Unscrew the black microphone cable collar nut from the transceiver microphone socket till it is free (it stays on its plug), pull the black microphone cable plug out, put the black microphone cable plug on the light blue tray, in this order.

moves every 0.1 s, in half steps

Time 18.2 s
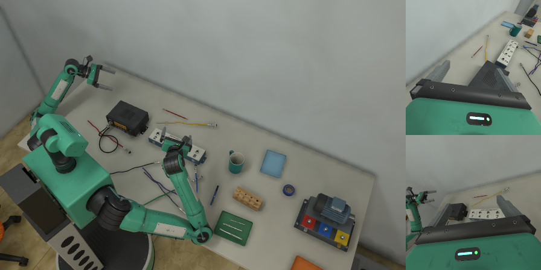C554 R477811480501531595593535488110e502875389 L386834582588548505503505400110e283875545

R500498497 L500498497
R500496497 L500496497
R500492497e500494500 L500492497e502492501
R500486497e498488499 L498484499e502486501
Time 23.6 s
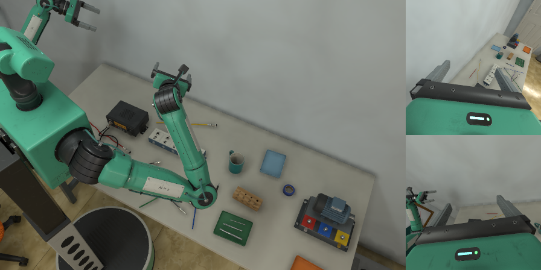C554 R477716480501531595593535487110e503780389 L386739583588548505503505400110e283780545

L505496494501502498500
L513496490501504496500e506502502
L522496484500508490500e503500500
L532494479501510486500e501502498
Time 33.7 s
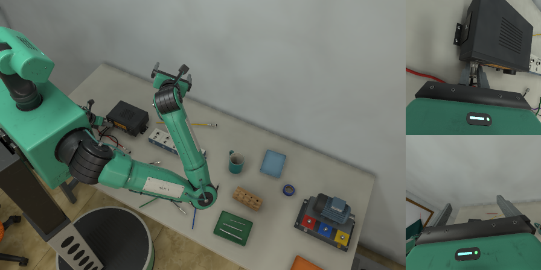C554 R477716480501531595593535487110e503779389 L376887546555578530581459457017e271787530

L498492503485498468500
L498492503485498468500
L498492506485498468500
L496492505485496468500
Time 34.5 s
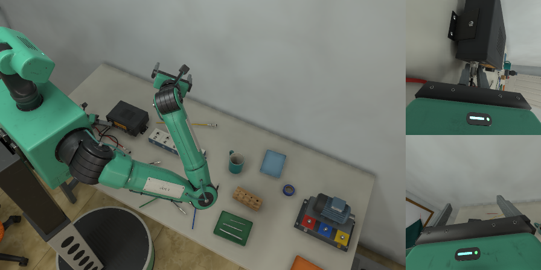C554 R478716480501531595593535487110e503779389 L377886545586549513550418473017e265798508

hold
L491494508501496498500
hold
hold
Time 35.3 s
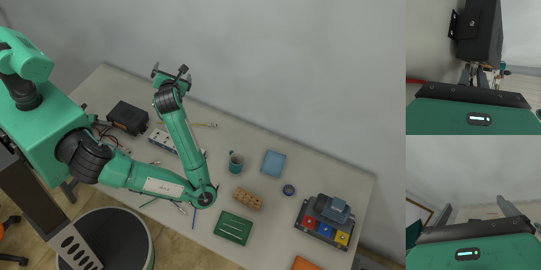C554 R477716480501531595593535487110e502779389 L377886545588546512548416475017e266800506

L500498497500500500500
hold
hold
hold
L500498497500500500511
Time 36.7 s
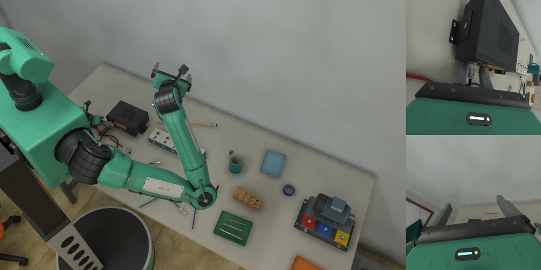C554 R477716480501531595593535487110e502780389 L377886546563572528576449460028e269790525

L487504497542500586500
L487500497542500589500
L490498500545500591500
L492498501547500595500
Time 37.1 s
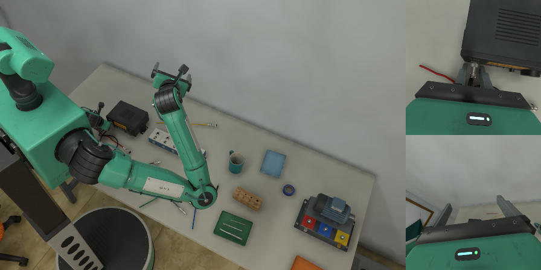C554 R477716480501531595593535487110e503779389 L374887547512583554587517454028e286798531

L494496501549498594500
L494494501545498589500
L496494499537498570500
L497496498526498548500
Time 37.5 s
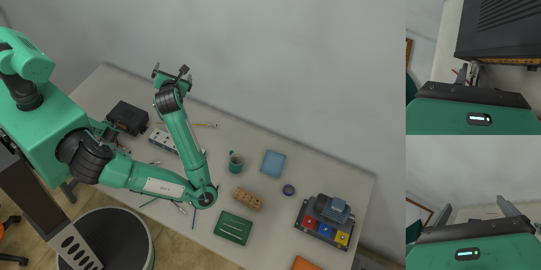C554 R478716480501531595593535487110e503779389 L373886548468555577558576470028e312810526

L497498498515500527500
L498498499504500511500
hold
hold
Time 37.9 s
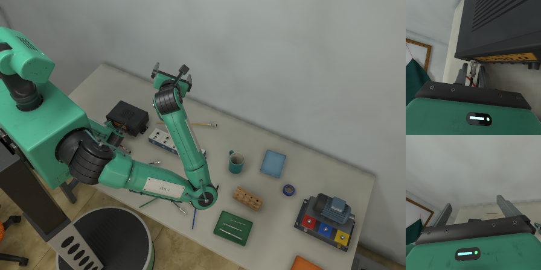C554 R477716480501531595593535487110e503779389 L373885548462546580548584475028e317812524

hold
hold
L497500498
L497502498
hold
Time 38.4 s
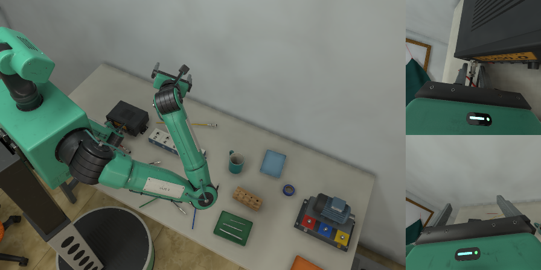C554 R478716480501531595593535487110e503779389 L373885547462547580548584474028e317812524

hold
hold
L499498502500500500497
L499500502500500500482
L499500502
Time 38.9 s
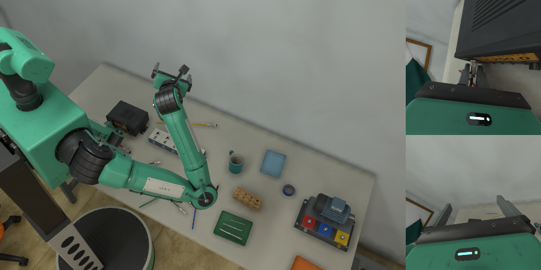C554 R477716480501531595593535488110e503779389 L373885548461546580548584475017e317812524

hold
hold
L501502498497500495500
L504504498487500475500
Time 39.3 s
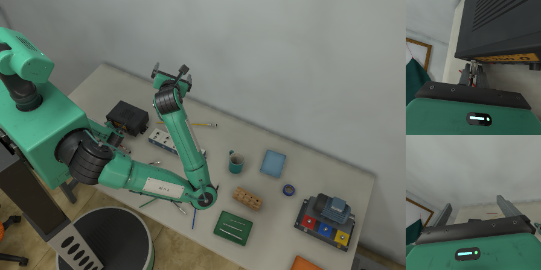C554 R477716480501531595593535488110e502780389 L373885548461547580549583475017e317812524

L504506498475502450500
L505508497463502428500
L507506495455500414500
L509504495452500409500
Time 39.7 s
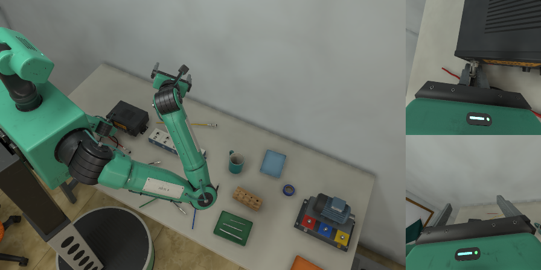C554 R477716480501531595593535488110e502780389 L373887547491576564579544458017e297804529

L509502495455500409500
L509500495455498409500
L509496495455498411500
L509494495457498418500
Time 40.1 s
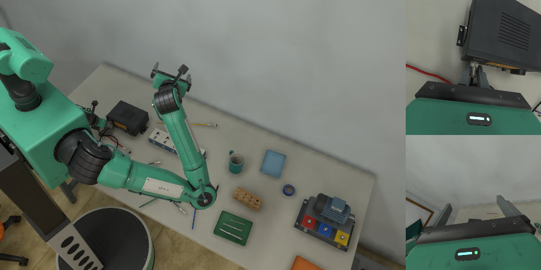C554 R477716480501531595593535488110e502780389 L375887546546581536585472455017e274790530

L508494496459498422500
L505494497463498428500
L502494497465498434500e486562382
L498496499475498455500
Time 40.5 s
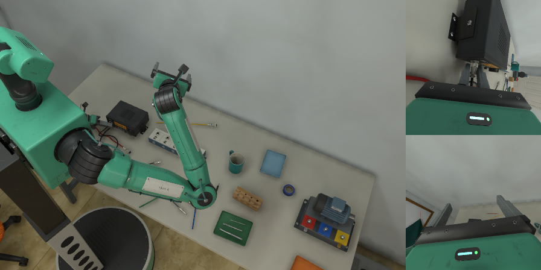C554 R477716480501531595593535487110e503780389 L377887545583553516555422470017e265797510

L496498499489498479500
hold
hold
L498498499500500500500
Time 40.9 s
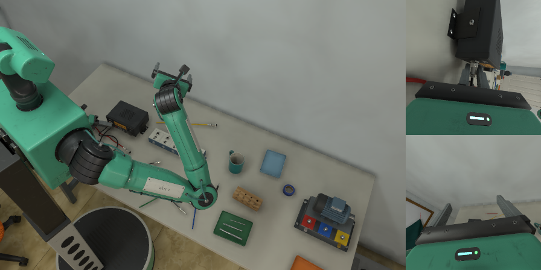C554 R478716480501531595593535487110e503779389 L377886545588546514548416475017e266800506

hold
hold
L496498499
L498498499
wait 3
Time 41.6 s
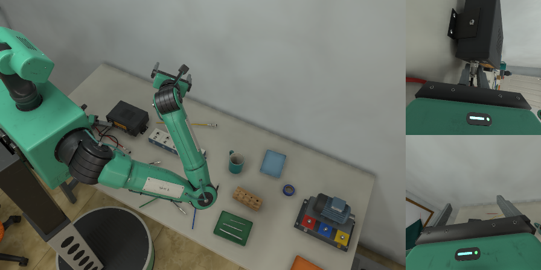C554 R477716480501531595593535487110e503779389 L377886545588546514548416475017e266800506

L498498499500500500510
L498498499500500500508
hold
hold
hold
